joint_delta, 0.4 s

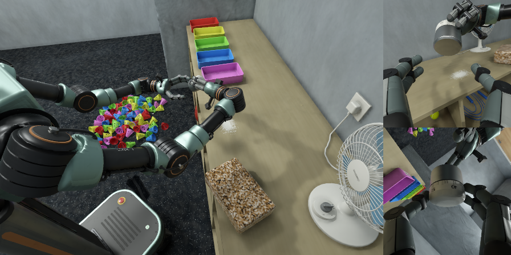R joints 40 8 58 80 -79 -131, 683 -92 206, 29 93 -24, -71 37 60, 54, tips 0 -36 145, 12 35 146, -12 34 146. L joints 36 -3 39 100 -69 -31, 666 -12 149, 35 -93 10, -90 -37 -22, 87, tips 0 52 146, 12 -51 147, -12 -51 147. Torso joints 605. Camera 111 -573 759, 47 46 -75, 64 -76 -7

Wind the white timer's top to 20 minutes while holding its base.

R500500501501500500485t500521495i500483497m500483497 L499487519485512518499t500499500i500500500m500500500
